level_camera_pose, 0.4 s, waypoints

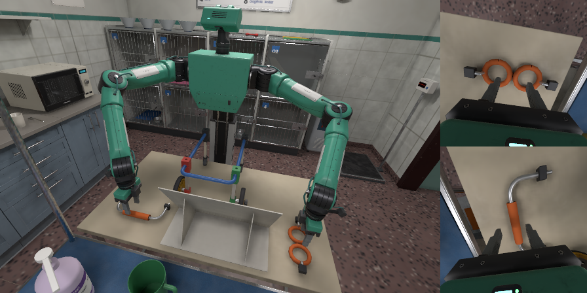R -341 691 604, 0 100 -1, 23 1 97, 54. L 366 690 489, 0 100 -1, -25 -1 -97, 57. Base. Camera 761, 3 52 85, 100 -5 0
R415673401500600499523501597054 L592673372500600499475499403057 B500500500

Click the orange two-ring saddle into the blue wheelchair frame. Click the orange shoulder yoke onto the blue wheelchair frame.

R417687402499600500522500597054 L590687373500600500475500403057
